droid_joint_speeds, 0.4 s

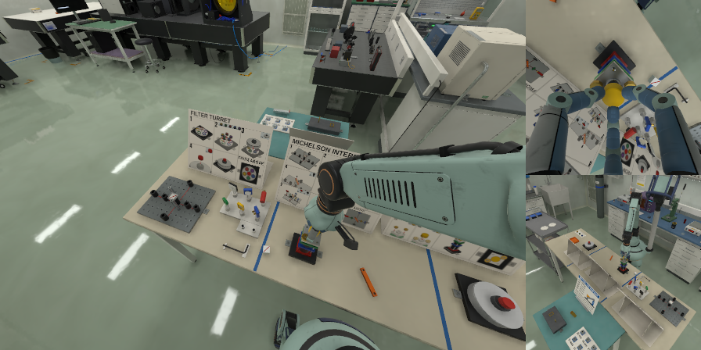R joints -29 0 133 -5 42 -72, 284 153 190, 2 -1 -100, -26 97 -2, 25, tips 0 -21 146, 18 11 146, -17 9 146. Torso joints 314. Base. Camera 41 235 699, 59 20 -78, 33 -95 0

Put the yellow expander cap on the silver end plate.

[0.01, 0.05, 0.03, 0.01, -0.09, -0.02, 0.93, 0.000, 0.000, 0.000, 0.000, 0.000, 0.000, 0.000, 0.000, 0.000, 0.000, 0.000, 0.000, 0.000]
